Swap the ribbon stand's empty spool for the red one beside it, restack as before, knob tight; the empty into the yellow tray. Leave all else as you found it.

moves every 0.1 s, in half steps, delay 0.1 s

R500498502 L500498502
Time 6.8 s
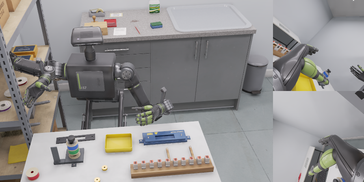C535 R377711544547489413415520451096t515488623i521606624m504606625r487607622l472604602e309708626 L489751554402491483481529594096t515512623i521394624m504394625r487393622l472396602e511819632

B501504503
B504514510
B508528519
B511541528
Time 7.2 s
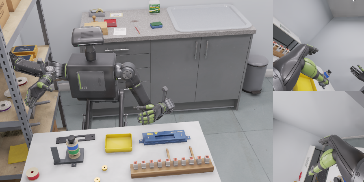C535 R381711542549488414416521450096t515488623i521606624m504606625r487607622l472604602e312708624 L493750554402491481479529593096t515512623i521394624m504394625r487393622l472396602e514819633

B514551535
B515557540
B516559542
B515558541
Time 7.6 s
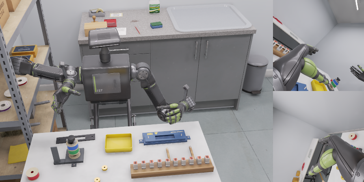C535 R419711531558489419422520441096t515488623i521606624m504606625r487607622l472604602e337708607 L529751555405490470469528591096t515512623i521394624m504394625r487393622l472396602e537819635

B514552537
R495498503 B512544531
L493496502 B509534524
B505521515
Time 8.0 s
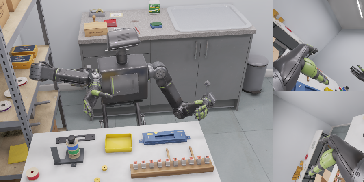C535 R455711524566489426428520433096t515488623i521606624m504606625r487607622l472604602e366708590 L561751560409490460459529587096t515512623i521394624m504394625r487393622l472396602e562819641

hold
hold
hold
hold
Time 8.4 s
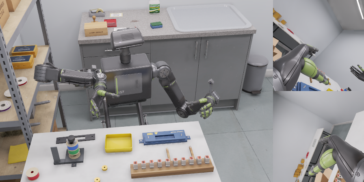C535 R458711524567488427429520432096t515488623i521606624m504606625r487607622l472604602e373709588 L564750561409491459458529586096t515512623i521394624m504394625r487393622l472396602e568819643

hold
hold
hold
hold
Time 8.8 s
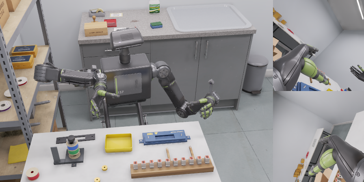C535 R459711524567489427430520432096t515488623i521606624m504606625r487607622l472604602e373708587 L565751561409490459458529586096t515512623i521394624m504394625r487393622l472396602e567819643

hold
R497494501 L499494502
R500486500e500488500 L500486500e500488500
R500476500e501474498 L500474500e498476499
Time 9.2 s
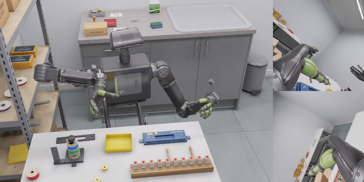C535 R459710524567489427430520432096t515488623i521606624m504606625r487607622l472604602e373708587 L565750561409491459458529586096t515512623i521394624m504394625r487393622l472396602e568819643

R499466502e501464498 L500464500e497464501
R499458502e500458500 L499456502e500458500
R499446502e499454502 L497448501e504454499
R499444502e499454502 L497446501e505454498
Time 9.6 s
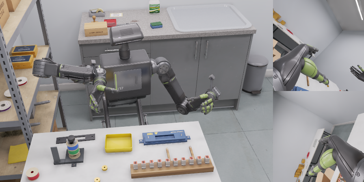C535 R459702524567489427430520432096t515488623i521606624m504606625r487607622l472604602e373701587 L565742561409491459458529586096t515512623i521394624m504394625r487393622l472396602e568811643

R499452502e499456502 L499452502e503456499
R498458499e500458500 L499456502e500458500
R498458499e500458500 L500456500e500458500
R499456502e500458500 L500456500e500458500
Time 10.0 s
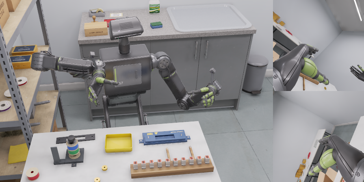C535 R459692524567489427430520432096t515488623i521606624m504606625r487607622l472604602e373691588 L565732561409491459458529586096t515512623i521394624m504394625r487393622l472396602e568802643

R499454502e500458500 L499454502e500458500
R499458502e500458500 L499458502e497458501
R499458502e500458500 L497456501e497458501
R499456502e500458500 L497456501e500458500
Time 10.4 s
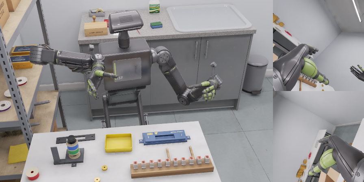C535 R459683524567489427430520432096t515488623i521606624m504606625r487607622l472604602e373682588 L565723561409491459458529586096t515512623i521394624m504394625r487393622l472396602e569793643

R499456502e500460500 L499456502e500458500
R499456504e500458500 L499456502e500458500
R497456503e500458500 L499456502e500458500
R497458501e500458500 L499458502e497460501
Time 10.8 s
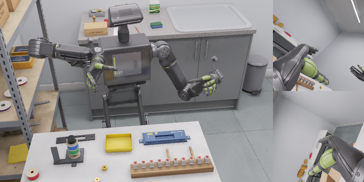C535 R459674524567489427430520432096t515488623i521606624m504606625r487607622l472604602e373673588 L565713561409491459458529586096t515512623i521394624m504394625r487393622l472396602e569783643

R497458501e500458500 L499458502e497458501
R499456504e500458500 L497456503e500458500
R499456504e500460500 L497456503e500460500
R499464504e501462498 L499464504e495462502
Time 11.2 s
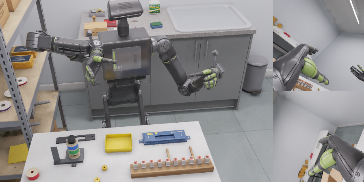C535 R459666524567489427430520432096t515488623i521606624m504606625r487607622l472604602e373664588 L565706561409491459458529586096t515512623i521394624m504394625r487393622l472396602e568774643

R499476502e501468496 L499474502e492470504
R499488502e501482496 Le495484502
hold
hold
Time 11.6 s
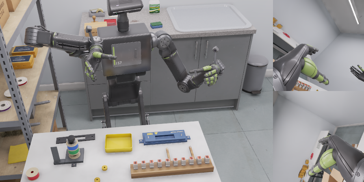C535 R459661523567489427430520432096t515488623i521606624m504606625r487607622l472604602e373658587 L565701561409491459458529586096t515512623i521394624m504394625r487393622l472396602e567768643

hold
hold
hold
L499496502 E489499
E464497
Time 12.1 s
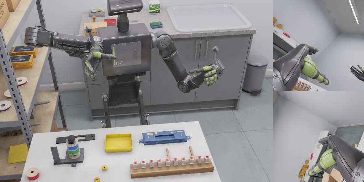C535 R459661524567489427430520432096t515488623i521606624m504606625r487607622l472604602e373658587 L565700561409491459458529586096t515512623i521394624m504394625r487393622l472396602e567768643

E430495
E398493
E376492
E368491
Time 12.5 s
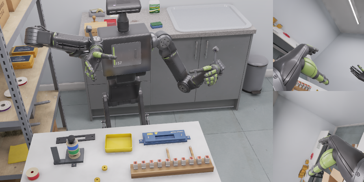C535 R459661524567489427430520432096t515488623i521606624m504606625r487607622l472604602e373658587 L565700561409491459458529586096t515512623i521394624m504394625r487393622l472396602e568768643

E377491
E400493
E436496
hold
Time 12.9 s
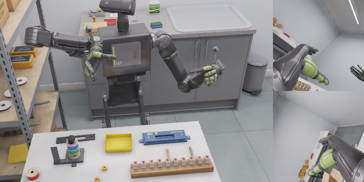C535 R459661524567489427430520432096t515488623i521606624m504606625r487607622l472604602e373658587 L565700561409491459458529586096t515512623i521394624m504394625r487393622l472396602e568768643

hold
hold
hold
hold
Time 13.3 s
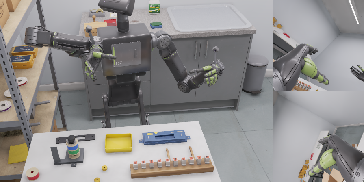C535 R459661524567489427430520432096t515488623i521606624m504606625r487607622l472604602e373658587 L565700561409491459458529586096t515512623i521394624m504394625r487393622l472396602e568768643

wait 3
Ri501500500m501500500r500484501l500495502
Ri502500500r500456492l502471507
Ri502500500m502500500r502439465l506443491
Rr503454448l507443463
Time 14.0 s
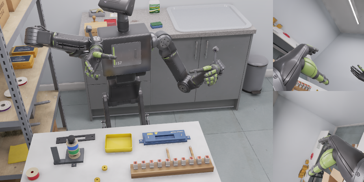C535 R459661524567489427430520432096t515488623i523605624m505606625r487572618l473584609e373658587 L565700561409491459458529586096t515512623i521394624m504394625r487393622l472396602e568768643

Rl504469455
Rr501497482l500493469
Rl500500490
R497498502t500503501i500496501m500496500r500501496l501501495
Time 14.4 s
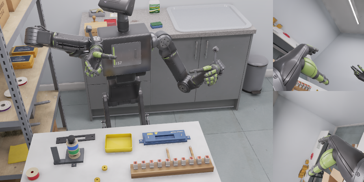C535 R459660524567489427430520432096t515488623i523606624m506606625r490539570l478538563e373658587 L565700561409491459458529586096t515512623i521394624m504394625r487393622l472396602e568768643

R490508504505502504500t500512501i500485501m500488500r500501496
R483522503512506512500m500488500
R473536502519510516500t500512500i501489500m500488500
R466546502523512519500t500511500i501489500m500488500
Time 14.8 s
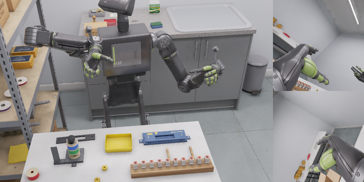C535 R458663524566494425427520434081t515498625i523592626m506596625r490540566l479539559e372658588 L565700561409491459458529586096t515512623i521394624m504394625r487393622l472396602e568768643

R464550503527514521500t500512500i500495500m500488500
R464552503527514521500t500506500i500496500m500495500e500492507
R466552502529514520500t500504500i500498500m500497500e500492504
R465552500529514520500t500505500i500496500m500497500r500500499e503494501
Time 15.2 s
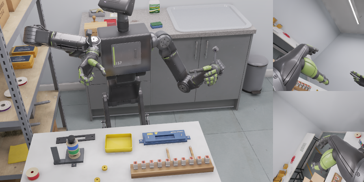C535 R449676523556521420418520447058t515510624i524584626m506583625r490540566l479539559e371657590 L565700561409491459458529586096t515512623i521394624m504394625r487393622l472396602e568768643

R465550500529514520500t500501500i500498500m500498500r499500500e504496500
R467550499529514517500r499500500e507498496
R467552499529514517500t500499500e507498493
R467552499531514516500e508498490
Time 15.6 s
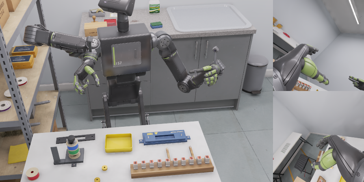C535 R441689523544545422410518460054t515512624i524581626m506581625r490540566l479539559e372657590 L565700561409491459458529586096t515512623i521394624m504394625r487393622l472396602e568768643

R465552500531514516500r501500500e508500490
R464552499530514514500e509502488
R466554498532512513500
R466552498532514513500
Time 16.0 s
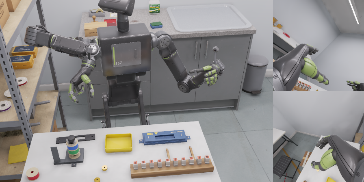C535 R434701523530566431405515473054t515512624i524581626m506581625r490540566l479539559e374657587 L565700561409491459458529586096t515512623i521394624m504394625r487393622l472396602e568768643

R466554498532514513500
R466552498532514511500
R466554498532514511500
R464554499532514511500
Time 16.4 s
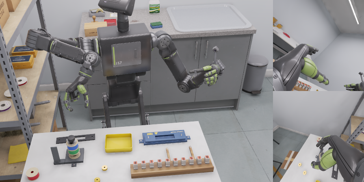C535 R426714522517583447402512486054t515512624i524581626m506581625r490540566l479539559e376659583 L565700561409491459458529586096t515512623i521394624m504394625r487393622l472396602e567768643

R465554496534512510500
R465554496533512508500e517512478
R465554496533514508500
R463554497532514506500
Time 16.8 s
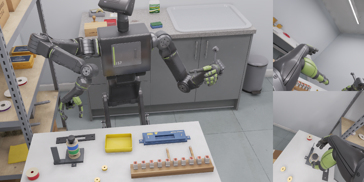C535 R418727522507595469400507498054t515512624i524581626m506581625r490540566l479539559e379662579 L565700561409491459458529586096t515512623i521394624m504394625r487393622l472396602e567768643

R463554497532514506500
R465554496532514506500
R470546497528510504500
R476534499522508501500
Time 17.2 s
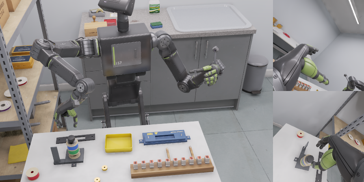C535 R410739521501600492400501510054t515512624i524581626m506581625r490540566l479539559e383667573 L565700561409491459458529586096t515512623i521394624m504394625r487393622l472396602e567768643

R486518499513506502500
hold
hold
hold
